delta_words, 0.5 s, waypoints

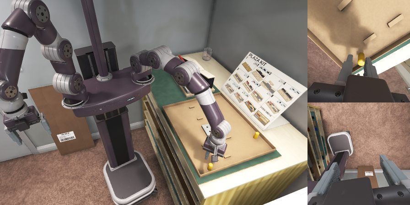R -476 568 458, 0 100 0, -88 0 -48, 94. L 267 831 514, -1 100 1, 87 1 -49, 28. Base. Camera 919, -1 66 75, 100 2 0

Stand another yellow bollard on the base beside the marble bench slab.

R away 1 L left 1 down 2 near 24 tipnear 1 B500500500
